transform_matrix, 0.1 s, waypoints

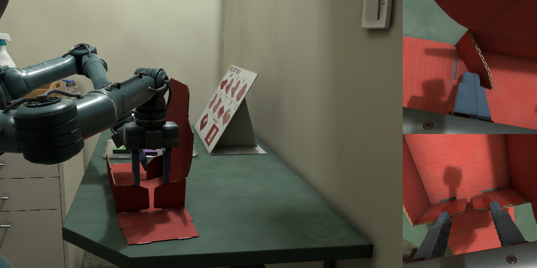R 478 -100 878, 0 1 -100, 99 15 0, 53. L 468 111 842, 46 -18 -87, 4 -97 22, 0. Base. Camera 467 -985 1185, 13 96 -23, 99 -13 1
right matrix: -0.151 0.988 0.000 0.478 0.988 0.151 0.005 -0.100 0.005 0.001 -1.000 0.878; gripper: 0.053
left matrix: 0.885 0.039 0.465 0.468 0.138 -0.974 -0.181 0.111 0.445 0.224 -0.867 0.842; gripper: 0.000
base: 0.000 0.000 0.000

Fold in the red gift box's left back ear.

right matrix: -0.148 0.989 -0.018 0.478 0.989 0.148 0.001 -0.100 0.003 -0.017 -1.000 0.867; gripper: 0.054
left matrix: 0.887 0.021 0.462 0.502 0.125 -0.972 -0.197 0.088 0.445 0.233 -0.865 0.842
